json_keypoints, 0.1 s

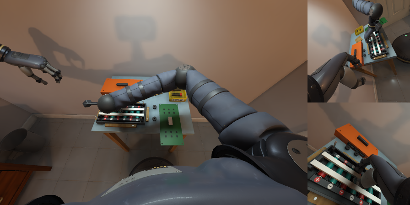R 478 86 47, 0 0 -100, 97 -25 0, 22, tips 15 28 125, 24 65 126, 7 65 126, -10 42 57, -22 42 52. L 578 359 233, 1 0 -100, -8 100 0, 38, tips 15 -21 124, 23 -73 126, 6 -73 125, -10 -40 66, -21 -39 60. Base. Head -14 55. Camera 120 -17 563, 56 -14 -82, -24 -97 0
{"right": {"points": [478.3, 86.0, 167.4, 457.8, 91.5, 47.4, 498.8, 80.9, 47.4], "thumb": [15.0, 27.8, 125.1], "index": [24.0, 65.2, 125.5], "middle": [6.6, 65.0, 125.8], "ring": [-9.9, 41.6, 57.1], "little": [-22.1, 41.7, 51.5]}, "left": {"points": [577.5, 359.4, 352.8, 575.9, 387.7, 232.7, 580.3, 330.2, 232.9], "thumb": [15.2, -20.5, 124.0], "index": [23.4, -73.2, 125.5], "middle": [6.3, -73.2, 125.2], "ring": [-9.7, -40.1, 65.8], "little": [-20.9, -39.3, 59.5]}, "base": [0.0, 0.0, 0.000], "head": [-0.243, 0.959]}

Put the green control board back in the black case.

{"right": {"points": [476.1, 80.3, 194.6, 452.6, 85.1, 74.6, 499.6, 76.0, 74.6], "thumb": [15.0, 25.1, 125.0], "index": [24.0, 67.6, 125.5], "middle": [6.6, 67.7, 125.8], "ring": [-9.9, 40.8, 62.0], "little": [-21.6, 40.3, 55.6]}, "left": {"points": [577.4, 359.4, 352.9, 575.8, 387.9, 232.8, 580.2, 330.0, 233.0], "thumb": [15.3, -20.3, 124.0], "index": [23.2, -73.0, 125.5], "ring": [-9.8, -40.2, 65.7], "little": [-21.4, -39.3, 58.9]}}
